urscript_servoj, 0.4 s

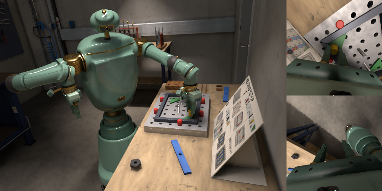R joints 88 84 -67 131 -127 121 96, 366 -359 172, 1 0 -100, -100 1 -1, 50. L joints 85 10 -58 50 102 -126 -19, 647 138 98, 0 0 -100, -99 11 0, 23. Torso joints 260. Base. Camera 1358 -591 674, -77 49 -42, 57 81 -10
servoj([1.5279, 1.4643, -1.1617, 2.2908, -2.2084, 2.1188, 1.6810]) # right
rq_move(140) # right
servoj([1.4829, 0.1685, -1.0039, 0.8717, 1.7888, -2.1984, -0.3356]) # left
rq_move(202) # left
set_torso([0.260])
set_base([0.000, 0.000, 0.0000])

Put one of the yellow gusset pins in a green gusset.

servoj([1.4849, 0.1642, -1.0039, 0.8657, 1.7840, -2.1939, -0.3396]) # left
rq_move(223) # left
